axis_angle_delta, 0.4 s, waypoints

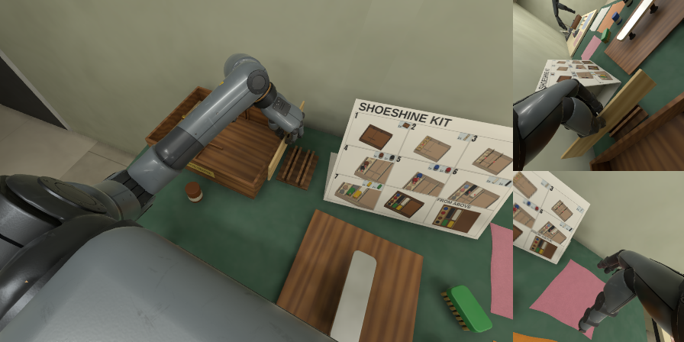R 461 -520 248, 0 0 -100, 100 0 0, 96, tips 17 -13 122, 29 106 123, 6 107 125, -18 107 121. L 548 179 156, 27 1 -96, -3 100 0, 0, tips 16 -37 123, 24 -54 124, 6 -53 124, -14 -42 56. Base. Head 29 56. Camera 113 34 662, 49 27 -83, 48 -88 0

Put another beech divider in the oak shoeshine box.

right position: 0.0 0.0 0.0; thumb: 0.0 0.0 0.0
left position: -1.7 15.1 -0.2; rotation: -0.12 -0.09 -0.99 3.7; thumb: 0.4 -2.7 -1.3; index: -0.1 1.4 -0.7; middle: 0.0 1.5 -0.9; ring: 0.0 0.0 0.1
base: 0.0 0.0 0.0
